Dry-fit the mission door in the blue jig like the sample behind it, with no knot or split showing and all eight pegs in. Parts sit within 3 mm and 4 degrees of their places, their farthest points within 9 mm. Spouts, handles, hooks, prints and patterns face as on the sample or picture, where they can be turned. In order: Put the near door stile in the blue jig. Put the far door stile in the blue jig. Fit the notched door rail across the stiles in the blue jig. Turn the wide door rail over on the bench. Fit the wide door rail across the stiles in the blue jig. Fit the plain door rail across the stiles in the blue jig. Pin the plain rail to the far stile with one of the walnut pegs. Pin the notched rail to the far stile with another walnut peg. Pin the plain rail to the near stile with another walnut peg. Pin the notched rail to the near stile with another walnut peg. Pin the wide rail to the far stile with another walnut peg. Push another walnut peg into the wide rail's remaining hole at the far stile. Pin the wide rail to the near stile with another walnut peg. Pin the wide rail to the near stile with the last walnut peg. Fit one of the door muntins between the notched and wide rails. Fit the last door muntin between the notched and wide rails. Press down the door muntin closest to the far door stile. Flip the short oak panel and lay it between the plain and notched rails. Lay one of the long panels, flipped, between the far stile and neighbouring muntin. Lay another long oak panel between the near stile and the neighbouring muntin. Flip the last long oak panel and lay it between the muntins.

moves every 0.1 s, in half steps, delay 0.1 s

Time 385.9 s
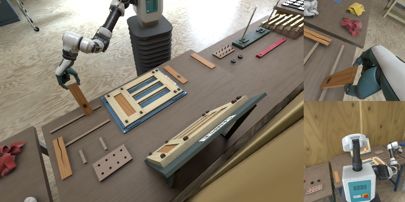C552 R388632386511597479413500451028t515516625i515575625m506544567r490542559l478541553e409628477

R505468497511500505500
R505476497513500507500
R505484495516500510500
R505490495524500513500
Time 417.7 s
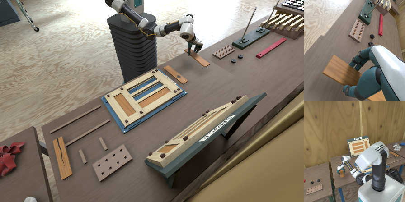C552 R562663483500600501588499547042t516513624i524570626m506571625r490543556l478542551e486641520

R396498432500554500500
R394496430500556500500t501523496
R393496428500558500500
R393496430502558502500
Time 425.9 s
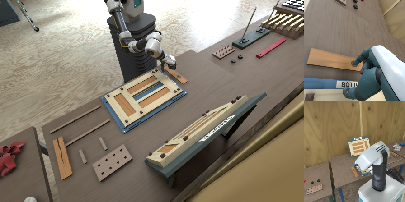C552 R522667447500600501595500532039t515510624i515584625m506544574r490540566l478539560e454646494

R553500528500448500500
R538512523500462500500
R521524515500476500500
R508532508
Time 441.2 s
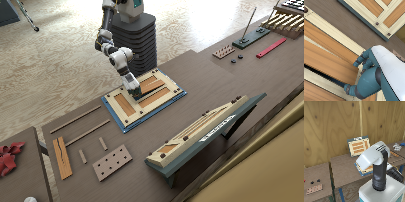C552 R467669396502600501559500419029t515517624i515575625m506544567r490541559l478540554e411637483

R498524502497500503500
R500512502
hold
hold
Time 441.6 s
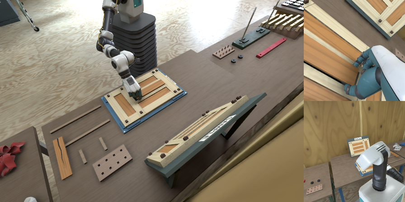C552 R467673396500600500559500419029t515516624i515575625m506544567r490541559l478540554e412639484

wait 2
R496496501500502500500
R490496500
R488496497
R488496497
R492496498
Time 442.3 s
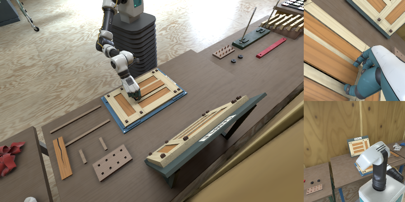C552 R466673396500600500558500418029t515516624i515575625m506544567r490541559l478540554e411638484

R492496498
hold
hold
hold
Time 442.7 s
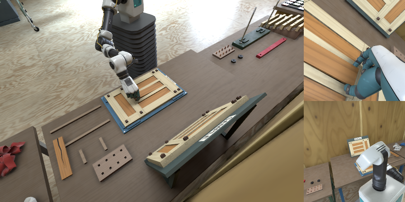C552 R464673395500600500558500418029t515516624i515575625m506544567r490541559l478540554e411638483

R501496504
R503496505
R505496507
hold
R501496504
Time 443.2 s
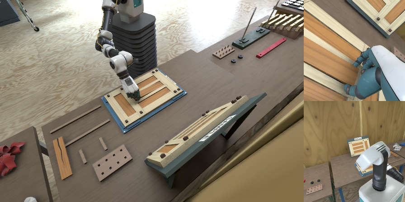C552 R465673395500600500558500418029t515517624i515575625m506544567r490541559l478540554e411638483

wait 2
Rt500503500i500497500
Rt500501500i500500501
Rt500498500i500502500
Rt500496500i500504500
Rt500489500i500511500m500500502r500500502l500500501
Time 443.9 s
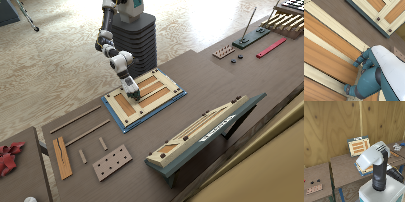C552 R465673395500600500558500418031t515515625i515577625m506544567r490541559l478540554e411638483

Rt500486500i500515500m500499504r500500503l501499503
Ri500514500m500499505r500500503l500499504
Rt500495500m500499505r499500503l500499504
Ri500501500l500500502
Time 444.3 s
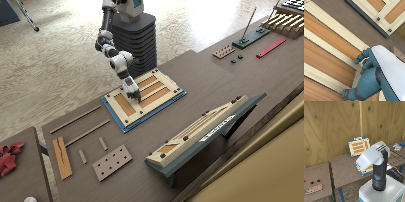C552 R465673395500600500558500418050t514503625i515591625m506544570r490541562l479539557e411638483

Rm500500502r500500502l501500502
R500486502r500500502
R500470502
R499450506m500500501r500499501
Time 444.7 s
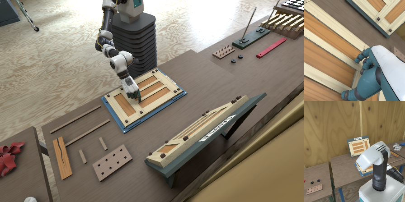C552 R465672395500600500558500418051t514502625i515592625m506543574r490541565l479539559e410637483

R499434514r500499501
R498420528
R496408544
R494404556
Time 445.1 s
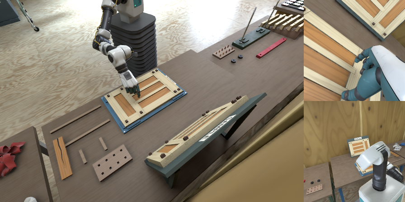C552 R465661397500600500558500418051t514502625i515592625m506543574r490540566l479539560e406634481

R495408558
R497422551
R500444539
R499466522
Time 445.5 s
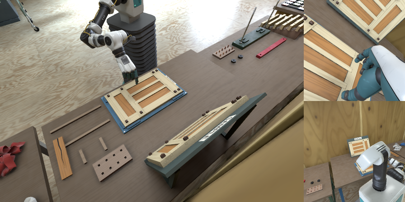C552 R464644408500600499558499418051t514502625i515592625m506543574r490540566l479539560e392620480

R500482510
hold
hold
hold
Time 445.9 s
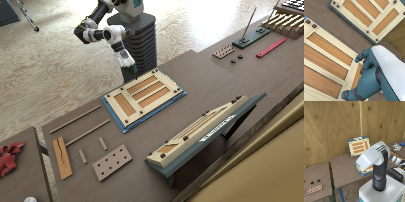C552 R464640410500600500558500418051t514502625i515592625m506543574r490540566l479539560e388613479

R502496502
hold
hold
hold
hold
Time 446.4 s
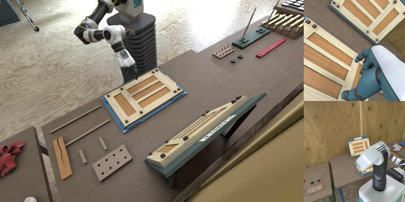C552 R464640410500600500558500418051t514502625i515592625m506543574r490540566l479539560e388614479

hold
hold
hold
hold
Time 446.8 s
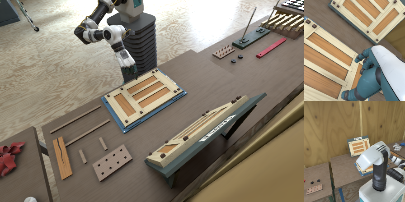C552 R464640410500600500558500418051t514502625i515592625m506543574r490540566l479539560e388614479

hold
hold
hold
hold
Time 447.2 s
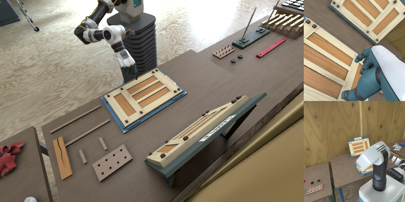C552 R464640410500600500558500418051t514502625i515592625m506543574r490540566l479539560e388614479

done
